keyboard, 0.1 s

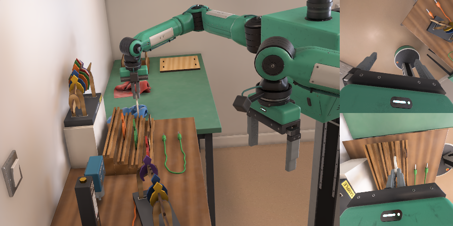R -190 682 1632, -1 100 0, 100 1 10, 5. L 180 477 781, -1 100 1, -47 -1 89, 110. Camera 852, -3 43 90, 100 7 0

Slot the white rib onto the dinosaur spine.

R> d3 r12 s20 q4 x5
